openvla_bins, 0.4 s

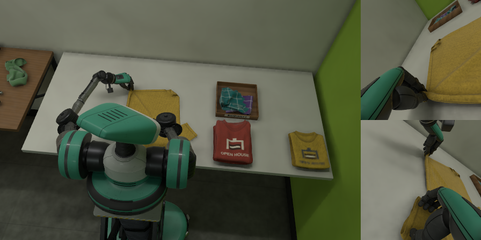R -363 52 1714, -2 56 83, 46 -73 51, 50, tips 15 14 124, 21 79 125, 4 79 125, -12 80 122, -28 82 109. L -297 -185 1865, 21 46 86, -88 47 -3, 0, tips 18 -46 124, 22 -57 127, 5 -46 125, -13 -47 121, -27 -49 109. Base. Camera 2262, 2 -57 -82

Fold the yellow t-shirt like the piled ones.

128 128 129 128 128 128 108 128 132 128 128 124 128 128 124 128 128 124 128 128 125 128 128 128 128 128 128 128 1 128 128 128 128 128 128 128 128 128 128 128 128 128 128 128 128 128 128
